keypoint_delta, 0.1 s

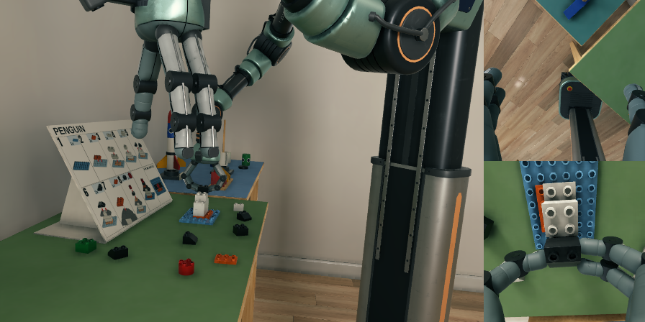R -99 278 1177, 0 100 0, -99 0 12, 26, tips 0 -23 129, 12 20 130, -12 20 130. L -74 35 390, 0 100 0, -53 0 85, 126, tips 0 75 145, 12 -74 147, -12 -74 147. Base. Camera 349, 1 15 99, 100 -6 0

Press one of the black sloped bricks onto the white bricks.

R500509499483500502513500499t500513494i500489495m500490496 L500500500 B500500500
